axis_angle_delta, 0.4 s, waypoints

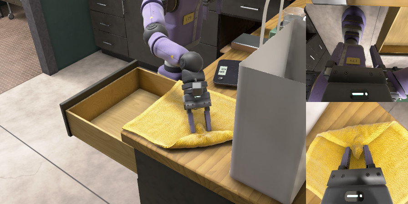R 531 -470 900, 51 -39 -77, -60 -80 0, 32. L 226 -29 1020, 0 0 -100, 0 -100 0, 68. Camera 975 -1021 1478, -62 54 -57, 69 72 -7

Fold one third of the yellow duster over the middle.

right position: 0.0 0.0 0.0; rotation: 0.84 -0.48 -0.27 0.4; gripper: 1.7
left position: 0.0 0.0 0.0
